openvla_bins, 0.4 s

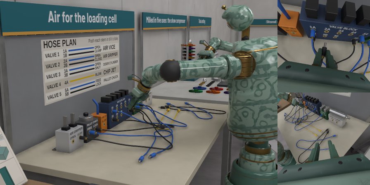R 385 -181 2224, -65 71 -27, -52 -16 84, 28. L -39 72 1754, -48 75 46, 51 -18 84, 14. Base. Camera 532, 0 -98 -20

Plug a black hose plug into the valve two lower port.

128 128 128 128 128 128 66 111 163 147 128 107 124 17 128 128 128
